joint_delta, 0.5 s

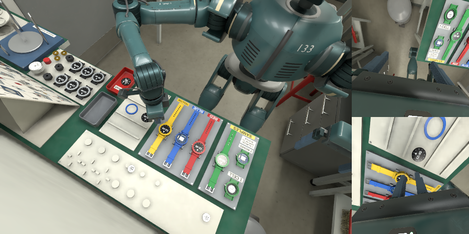R joints 86 56 -81 108 -85 94 -79, 430 -233 57, -5 9 -100, -75 -66 -2, 25. L joints 105 60 -77 123 -69 107 -113, 343 232 179, 0 0 -100, 0 -100 0, 110. Torso joints 298. Base. Camera 676 -68 622, -44 -17 -88, -51 85 9

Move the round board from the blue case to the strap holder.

R467410520488523408867500 B500500500
